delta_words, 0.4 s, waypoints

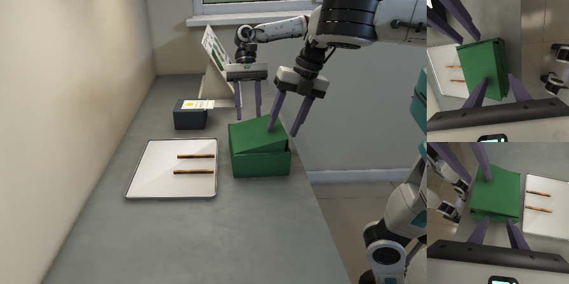R 94 432 884, 1 84 -54, -100 1 -1, 50. L 174 416 758, -29 96 -1, 96 29 3, 60. Base. Camera 523, -2 51 86, 100 5 0

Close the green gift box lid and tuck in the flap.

R left 11 up 18 away 29 tipnear 9 cw 15 tipright 9 close 6 L right 6 down 25 tipright 2 close 1 B500500500
